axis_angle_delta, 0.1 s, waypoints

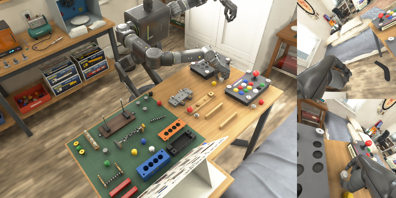R 616 91 827, 0 0 -100, 71 70 0, 18, tips 15 24 124, 15 71 125, 6 44 74, -10 40 66, -21 39 60. L 369 463 993, 0 -1 -100, -95 -31 0, 0, tips 12 -44 121, 24 -47 125, 7 -54 126, -10 -42 61, -22 -40 55. Base. Camera 1192 -866 1735, -59 40 -70, 63 77 -10

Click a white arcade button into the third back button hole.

right position: 0.1 0.0 0.1; rotation: -1.00 0.00 0.01 0.5; gripper: 0.9; thumb: 0.0 0.5 0.0; index: 0.0 -0.5 0.0; middle: 0.0 0.0 0.0; ring: 0.0 0.0 0.0; little: 0.0 0.0 -0.1
left position: 0.1 0.0 0.0; gripper: 0.0; thumb: 0.0 0.1 0.0; index: 0.0 0.0 0.0; middle: 0.0 0.3 -0.2; little: 0.1 0.0 -0.1
base: 0.0 0.0 0.0
